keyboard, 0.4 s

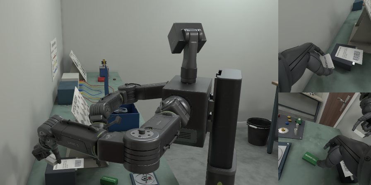R -132 559 1016, 26 96 -9, -36 0 -93, 27, tips 13 12 104, 13 67 105, 5 36 63, -8 34 56, -18 33 50. L -293 495 908, 19 93 32, 87 0 -50, 29, tips 13 -10 104, 13 -65 105, 5 -38 52, -9 -35 47, -18 -35 43. Base. Camera 655, 1 26 96, 100 -2 0

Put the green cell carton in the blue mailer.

R> d14 f47 s6 e1 L> x15
